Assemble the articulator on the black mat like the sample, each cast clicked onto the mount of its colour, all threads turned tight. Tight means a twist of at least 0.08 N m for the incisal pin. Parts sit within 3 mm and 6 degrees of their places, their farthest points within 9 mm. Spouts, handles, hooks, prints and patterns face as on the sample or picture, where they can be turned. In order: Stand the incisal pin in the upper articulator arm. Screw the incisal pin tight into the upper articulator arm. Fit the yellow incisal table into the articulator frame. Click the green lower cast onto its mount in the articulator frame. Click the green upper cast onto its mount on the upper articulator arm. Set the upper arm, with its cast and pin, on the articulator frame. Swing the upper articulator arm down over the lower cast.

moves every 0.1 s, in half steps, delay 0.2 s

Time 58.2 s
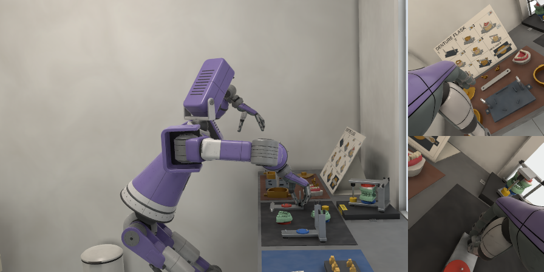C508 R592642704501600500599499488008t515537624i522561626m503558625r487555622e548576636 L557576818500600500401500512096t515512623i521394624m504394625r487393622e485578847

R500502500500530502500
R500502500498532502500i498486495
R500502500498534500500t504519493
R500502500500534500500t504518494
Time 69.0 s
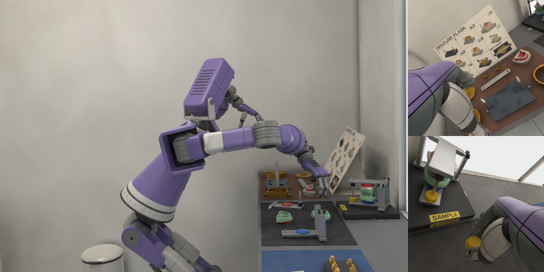C508 R605625680500600499563499422020t514529624i521564626m504565625r487558622e546557636 L557576818500600500401500512096t515512623i521394624m504394625r487393622e485578847

R427474409500432502500
R427490409500432502500
R425502406500430502500
R426510403500428502500
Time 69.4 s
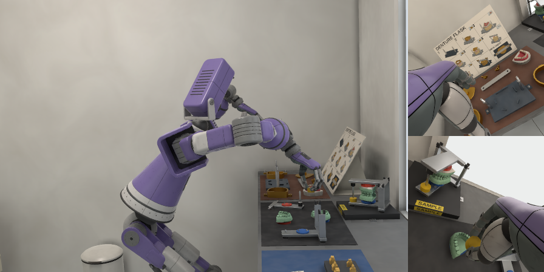C508 R591616662500600500591500458020t514529625i521564626m503565625r487558622e520557609 L557576818500600500401500512096t515512623i521394624m504394625r487393622e485578847

R427524405500430502500
R429538407500432500500
R429556409500432500500
R434564414500436500500
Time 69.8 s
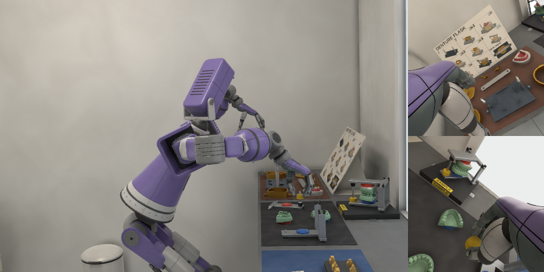C508 R576619644500600500600500506020t514529625i521564626m503565625r487558622e488569596 L557576818500600500401500512096t515512623i521394624m504394625r487393622e485578847

R445564428500446500500
R458556444500458500500
R474542466498472500500
R484528480498484500500
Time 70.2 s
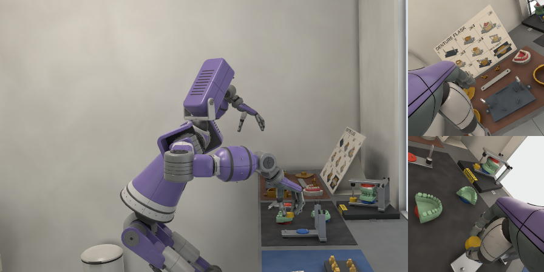C508 R563633627500600501588499548020t514529625i521564626m503565625r487558622e471577596 L557576818500600500401500512096t515512623i521394624m504394625r487393622e485578847

R495514493
hold
hold
hold
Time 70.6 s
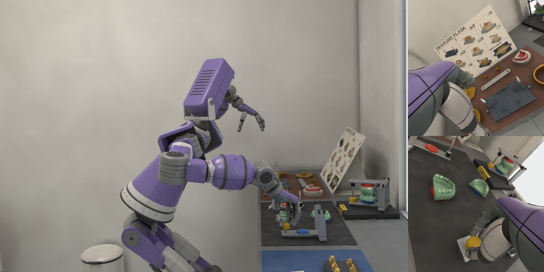C508 R561637624500600500584500554020t514529625i521564626m503565625r487558622e470577596 L557576818500600500401500512096t515512623i521394624m504394625r487393622e485578847

R500500502
R498504502500498502500
R496508503
R498512502
R500512500
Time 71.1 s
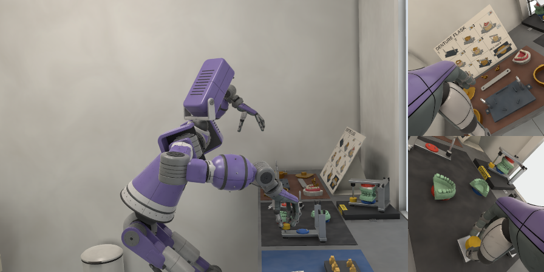C508 R561637624499600500584500555020t514529625i521564626m503565625r487558622e471577596 L557576818500600500401500512096t515512623i521394624m504394625r487393622e485578847

R500512500
R500510500
R500510500
R500512500
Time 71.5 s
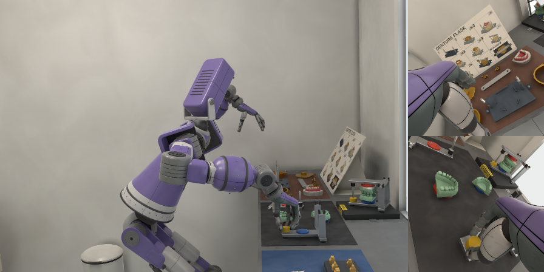C508 R561640624499600500584501555020t514529625i521564626m503565625r487558622e471577596 L557576818500600500401500512096t515512623i521394624m504394625r487393622e485578847

R500514500
R500500500
hold
R500500500
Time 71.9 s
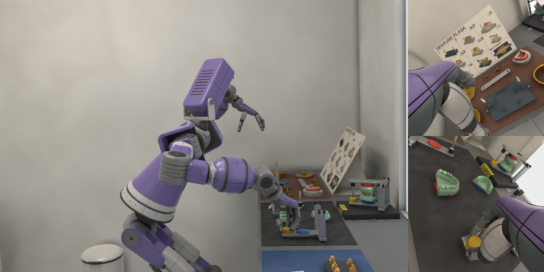C508 R561641624500600500584500555020t514529625i521563626m503565625r487558622e471577596 L557576818500600500401500512096t515512623i521394624m504394625r487393622e485578847

Rt501518495
hold
hold
Rt501512497i500492498m501497499
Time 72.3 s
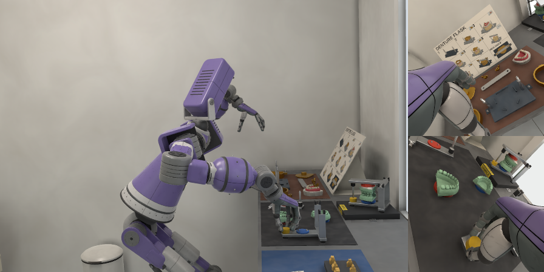C508 R561640624499600500584500555020t514529625i521563626m503565625r487558622e471577596 L557576818500600500401500512096t515512623i521394624m504394625r487393622e485578847

Rt500503500i500498500m500499500
Rt500499500i500501500m500501500r500501500
Rt500499500i499501500m500501500r500502500
Rt501498500i500502500m500502500r500503500
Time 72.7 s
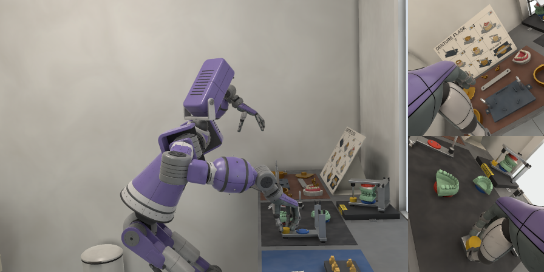C508 R561640624499600500584500555023t513527625i521564627m503566625r487558622e471577596 L557576818500600500401500512096t515512623i521394624m504394625r487393622e485578847

R500500500t501498500i500502500m500503500r500503500
R500494500t501494499i500509499m500507500r500509500
R500486500t501490499i500512499m500512500r500513500
R502474502500502500500t501486499i500515499m500516500r500518500
R505462503500506500500t500484500i500516500m500517500r500520500
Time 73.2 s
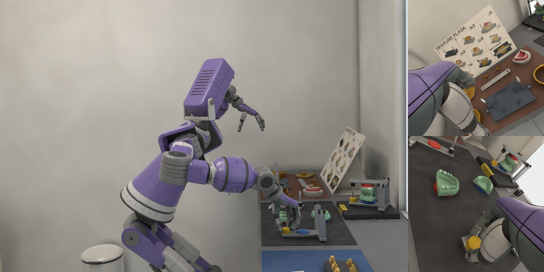C508 R561639624499600500584501555036t514521624i521572626m504573625r487567622e471577596 L557576818500600500401500512096t515512623i521394624m504394625r487393622e485578847

R512444510500516500500t500483500i500517500m500518500r500517500
R522428519500526500500t500485500i500515500m500515500r500518499
R536416532500542500500m501508500
R548412540500554500500m501502500
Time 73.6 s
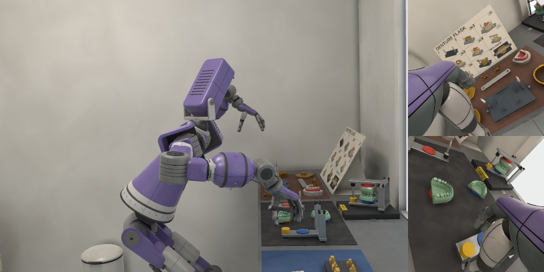C508 R563630626499600500588500548072t515504624i521590626m503592626r487588622e471576596 L557576818500600500401500512096t515512623i521394624m504394625r487393622e485578847

R553420546500562500500t500498500
R557432549500566498500m500499500
R558456551500568498500e602452515
R557476549500568500500
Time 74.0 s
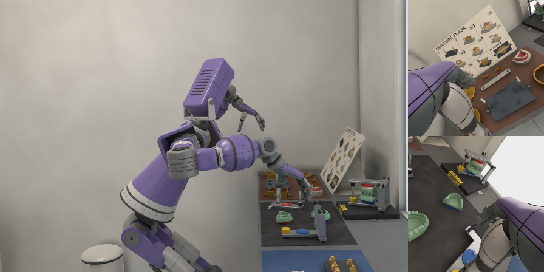C508 R573612635499600500600501506085t515497624i521597626m504597626r487597621e485570595 L557576818500600500401500512096t515512623i521394624m504394625r487393622e485578847

R557492549500568500500
R557504549500568500500
R558520551500568498500
R558534551500568498500e622480570
